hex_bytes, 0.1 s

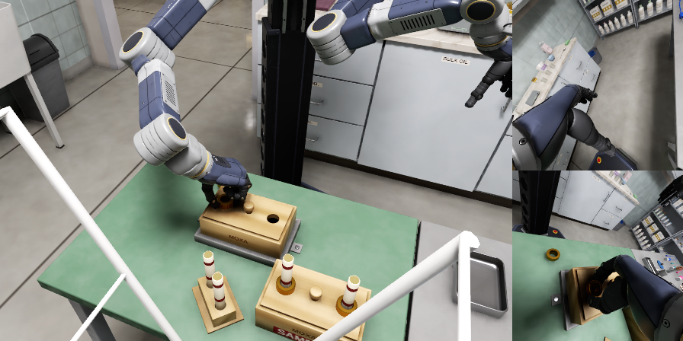R -61 592 578, 0 100 0, 87 0 49, 28, tips 14 23 125, 24 66 126, 6 67 125, -10 40 66, -21 39 59. L 502 427 716, -2 100 -4, -94 -3 -34, 96, tips 15 12 123, 21 -106 124, 4 -106 125, -13 -107 122, -28 -104 102. Base. Camera 682, 0 66 75, 100 -1 0

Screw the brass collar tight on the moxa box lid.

8027FE8047FE805A62E0B7FC7F2801800800800800800800800800800800800800800800800800800800000800800800800800800800800800800800800800800800800800800
